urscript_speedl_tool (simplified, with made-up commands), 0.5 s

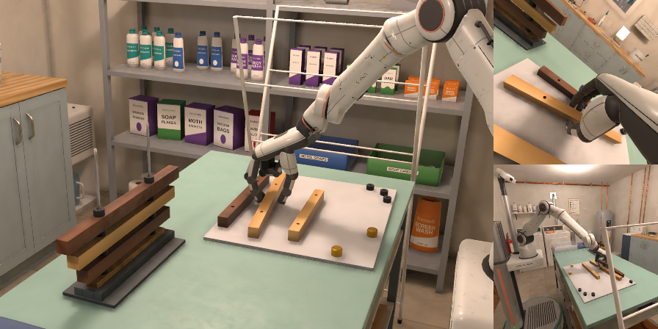R 80 620 1459, -1 100 0, -95 -1 31, 36, tips 21 39 176, 34 95 178, 9 97 179, -14 57 94, -30 55 85. Base. Camera 664, 1 34 94, 100 -2 0

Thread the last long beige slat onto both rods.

speedl(in_tool([0.000, 0.000, 0.017, 0.00, 0.00, 0.00]), a=5)
rq_move(193)
set_thumb([0.000, 0.000, 0.000])
set_index([0.000, 0.001, 0.000])
set_middle([0.000, -0.005, -0.002])
set_ring([0.000, 0.000, 0.000])
set_little([0.000, 0.000, 0.000])
set_base([0.000, 0.000, 0.000])
